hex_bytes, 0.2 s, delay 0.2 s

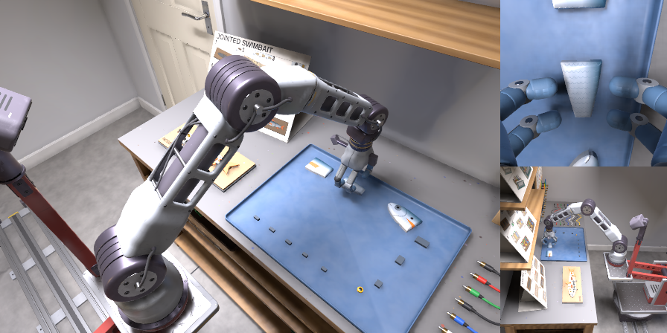R 239 775 658, 0 100 0, 70 0 71, 45, tips 18 -31 131, 18 31 131, -18 30 130, -18 -31 131. Base. Camera 806, -7 72 69, 100 9 0

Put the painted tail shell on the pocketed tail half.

7F57F3866800800800A39800800800800800800800800800800800800800800800
